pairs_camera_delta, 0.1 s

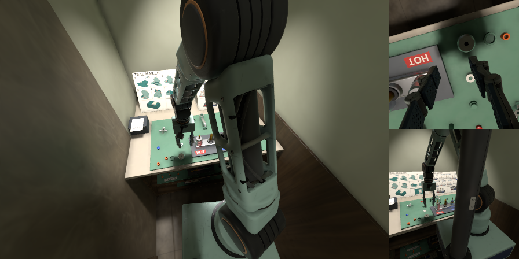R -50 75 704, 1 65 76, -98 15 -12, 51. Base. Camera 712, 0 -66 -75

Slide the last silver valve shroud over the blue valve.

position x=-21 y=+31 z=+11 rotation rx=-0.1 ry=-0.2 rz=+0.1
